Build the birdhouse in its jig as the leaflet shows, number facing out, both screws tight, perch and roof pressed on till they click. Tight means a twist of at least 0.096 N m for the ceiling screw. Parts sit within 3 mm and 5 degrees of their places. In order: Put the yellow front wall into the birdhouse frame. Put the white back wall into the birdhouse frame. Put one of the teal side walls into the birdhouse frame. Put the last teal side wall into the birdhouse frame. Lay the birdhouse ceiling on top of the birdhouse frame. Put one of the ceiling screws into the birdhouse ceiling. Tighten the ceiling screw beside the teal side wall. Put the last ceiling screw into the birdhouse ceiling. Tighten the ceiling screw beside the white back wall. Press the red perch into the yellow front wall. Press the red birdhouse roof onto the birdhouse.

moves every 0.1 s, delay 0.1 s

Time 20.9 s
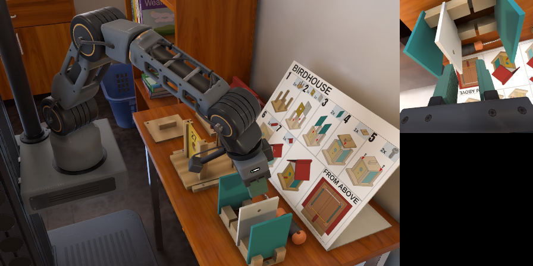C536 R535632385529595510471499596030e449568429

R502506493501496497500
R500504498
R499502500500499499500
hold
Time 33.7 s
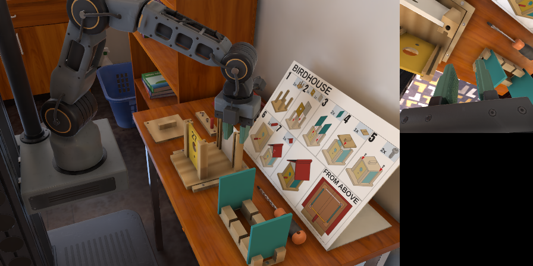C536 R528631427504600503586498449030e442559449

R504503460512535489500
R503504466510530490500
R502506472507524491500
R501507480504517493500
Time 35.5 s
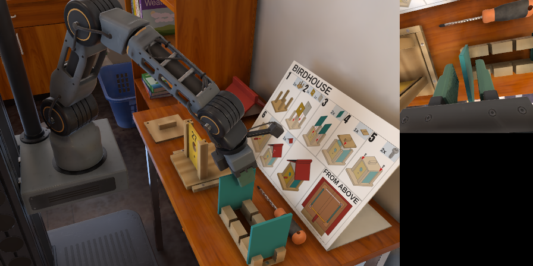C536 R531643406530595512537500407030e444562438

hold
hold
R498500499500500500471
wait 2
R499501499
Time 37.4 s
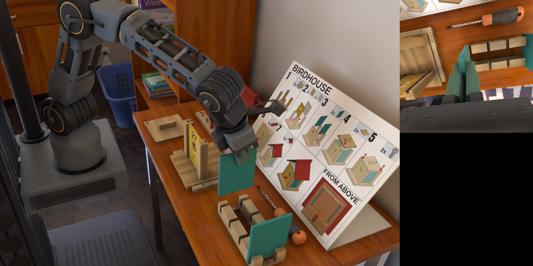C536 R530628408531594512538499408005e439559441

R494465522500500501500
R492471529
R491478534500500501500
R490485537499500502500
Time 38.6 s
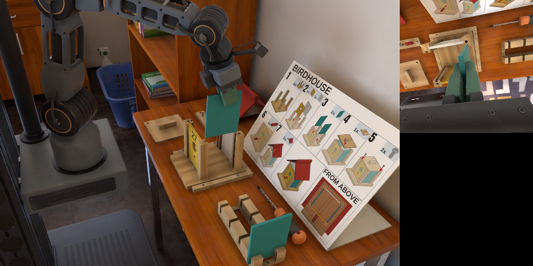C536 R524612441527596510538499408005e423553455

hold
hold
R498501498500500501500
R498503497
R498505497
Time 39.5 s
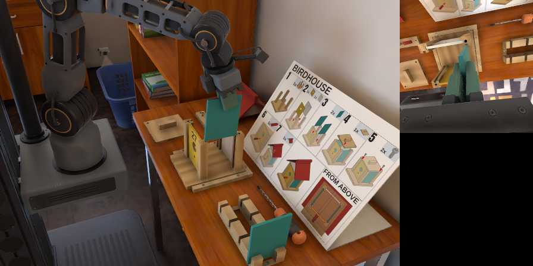C536 R524615440525596511538500408005e424553454

R499503499500500498500
R497503498501500497500
R496503497501500496500
R496505497501500497500
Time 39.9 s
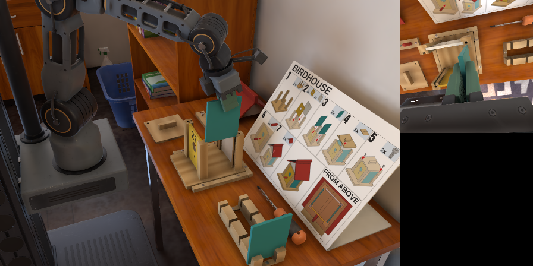C536 R523616440528595512538500408005e423553454

R497505498
R497504498
hold
hold
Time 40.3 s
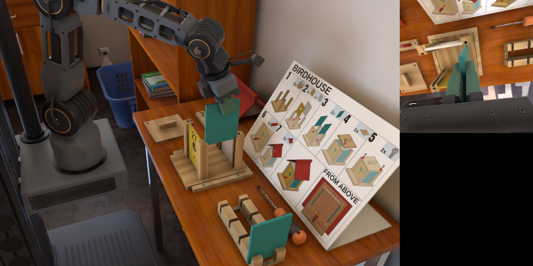C536 R523617440530595512538500408005e422553454

hold
R498505498
R498509498
R498515499
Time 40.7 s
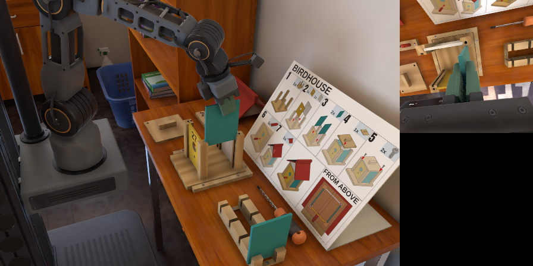C536 R523619440530595512538500408005e422553454

R498519499
R498523498
R498526498
R498529498
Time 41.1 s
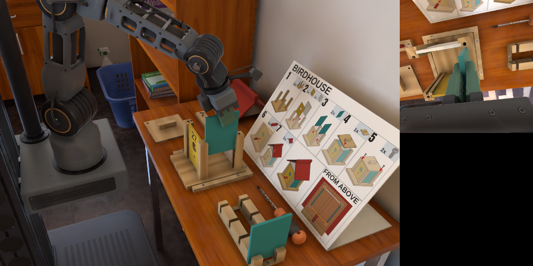C536 R523627440530595512538500408005e424553454

R499531499
R499529499
R498523499
R498518499
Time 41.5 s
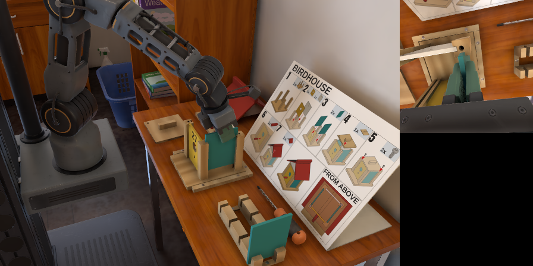C536 R523640440530595512538500408005e429554453

R498512499
R498507499
hold
hold
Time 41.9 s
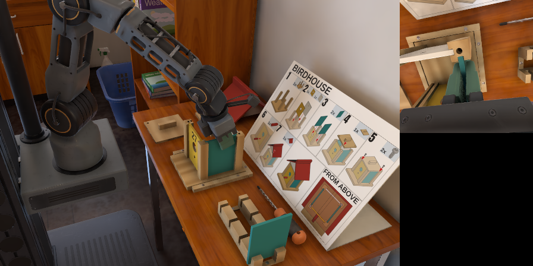C536 R523644440530595512538500408005e431555452

hold
hold
R498501499500500500521
hold
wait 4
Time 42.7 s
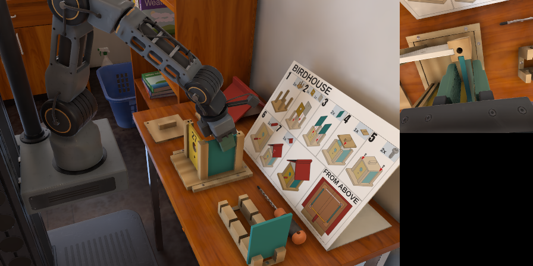C536 R523644440530595512538500408026e431555452

hold
hold
R499494498500500500504
R499487498
R499479495
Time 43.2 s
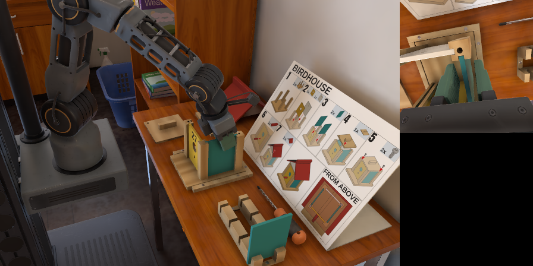C536 R523641440530595512538499408026e430554452

R500474491
R504475482
R507482472
R510491463501500500500
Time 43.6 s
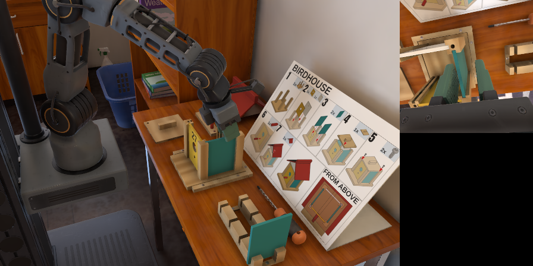C536 R525631432530595512538500408030e429554451

R512497457501500499500
R513500453
R513501453500500499500
R514502453
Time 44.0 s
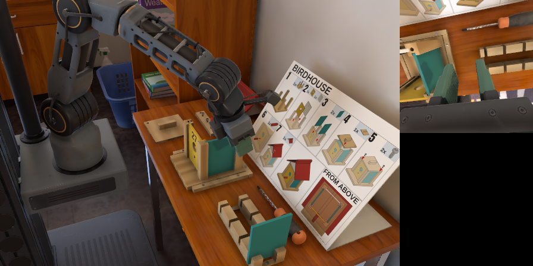C536 R531630416531594513538500408030e436557445

R514502452500501499500
R513502452
R513502453500500499500
R513503453500500499500
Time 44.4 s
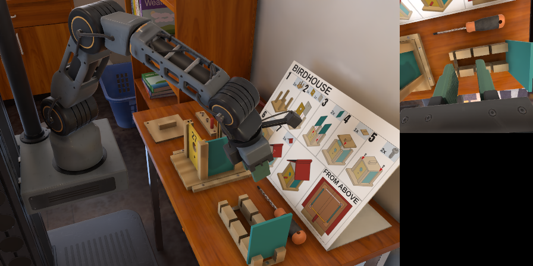C536 R538630392532594513538500407030e449567431

R513504454500500499500
R510505461
R508506469500500499500
R505506478
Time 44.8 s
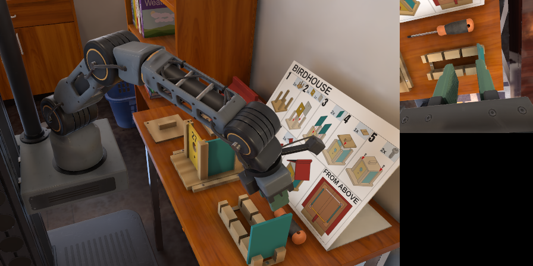C536 R544632375533593514538501408030e457579420

R503507486500501499500
R500506494
R499504498
R498503500
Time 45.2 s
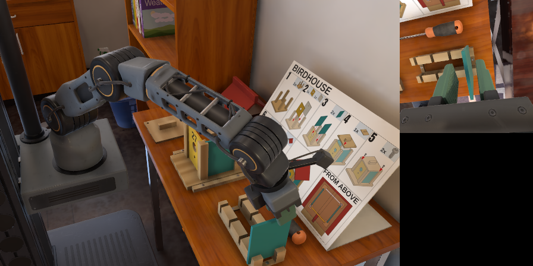C536 R545634371533593514537500407030e459583417

hold
hold
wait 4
R497502501
hold
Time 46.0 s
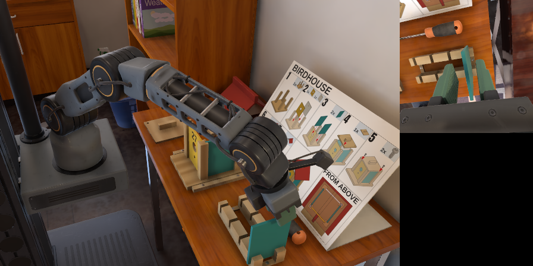C536 R545634371533593514537500407030e459583417

hold
hold
R498506500
R498512501
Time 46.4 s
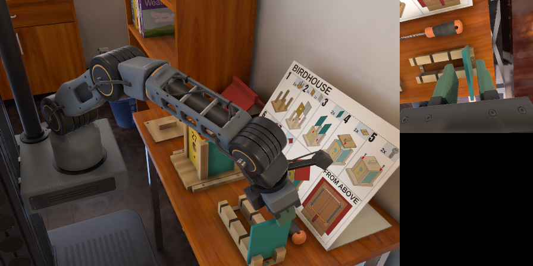C536 R545635371533593514537500407030e459583417

R498518501500499499500
R498521500
R498518500
R498512500
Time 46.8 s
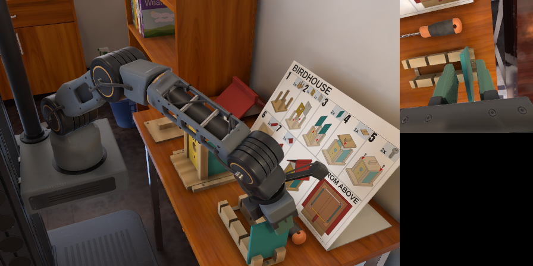C536 R545642371534593514538500408030e459583417

R498505500
hold
R498501500500500500470
hold
hold
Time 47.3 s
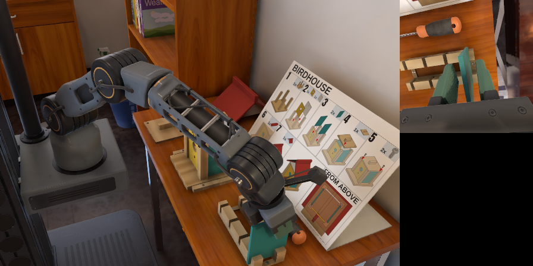C536 R545644371534593514538500408030e460584417

hold
hold
hold
hold
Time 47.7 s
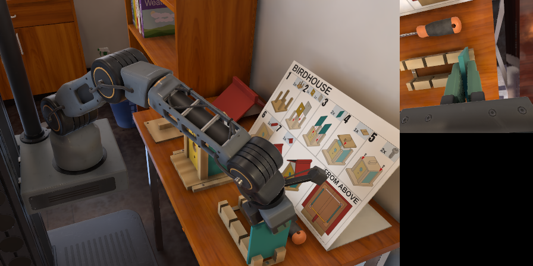C536 R545644371534593514538500408006e460584417

hold
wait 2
R498494500
R498486500
R497475501
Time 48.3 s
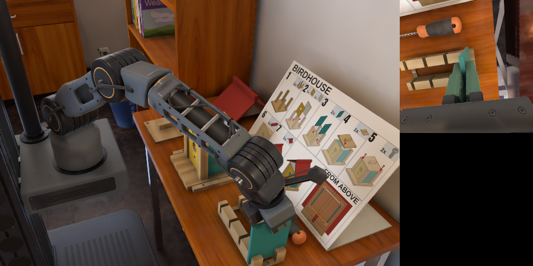C536 R545643371534593514538500407005e460583417

R497466503
R495463510
R492465519
R488471529
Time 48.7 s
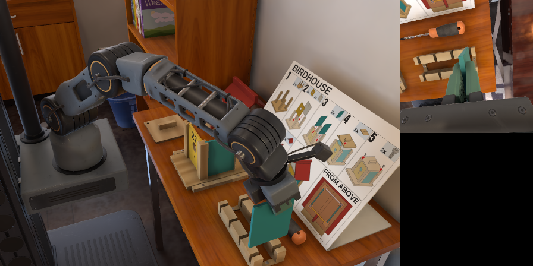C536 R545629373534593514538500407005e458580419

R486476536500500501500
R485480541
R484482544
R483483544
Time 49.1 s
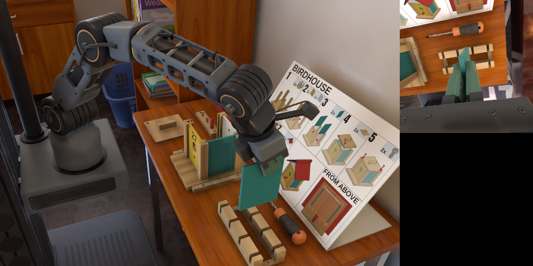C536 R540618388533593513538500407005e449567430

R483484544500499501500
R484486544
R484489545500500501500
R483492546
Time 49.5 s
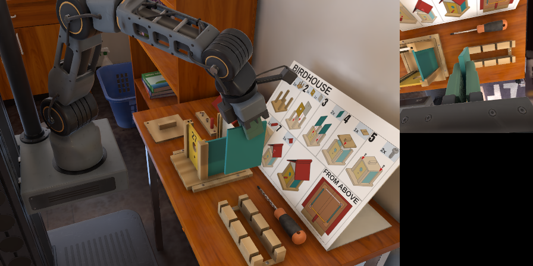C536 R533610408533594513538499408005e438558442

R483495546500500501500
R482499546
R483501547
R483501547501500501500
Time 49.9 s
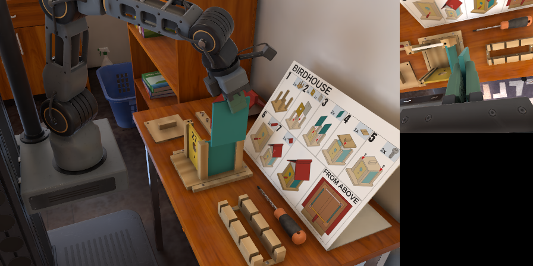C536 R526608429532594512538499407005e425553452

R483501546
R483502545500499501500
R484504542
R486505536
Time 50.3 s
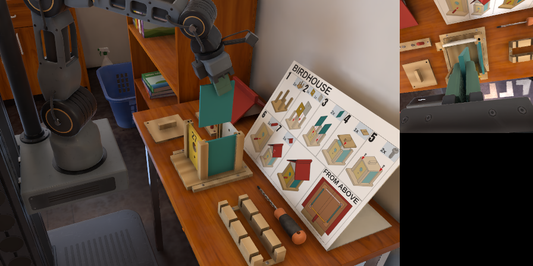C536 R518609452531594512538499408005e412552457

R489505528501500501500
R492506519
R495506511
R497504505500500500500
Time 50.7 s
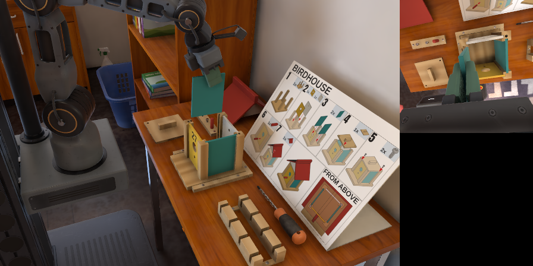C536 R514611463530595512538499408005e409552458

R498503500
hold
R499501498
hold
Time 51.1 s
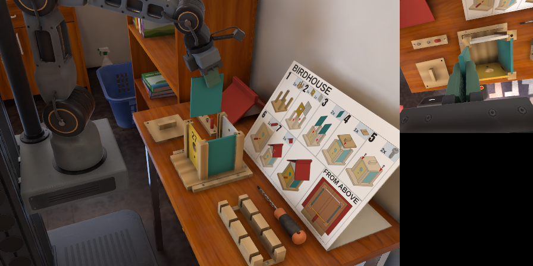C536 R514612465530595512538499408005e409552458

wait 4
R498500498
hold
hold
hold
R499501498
R498503497
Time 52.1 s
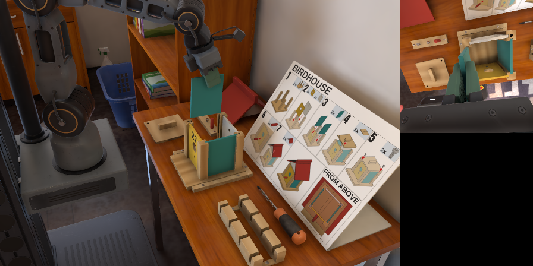C536 R514612465530595512538499408005e409552458

R498505497501500501500
R498505498
R499505499
R500504499
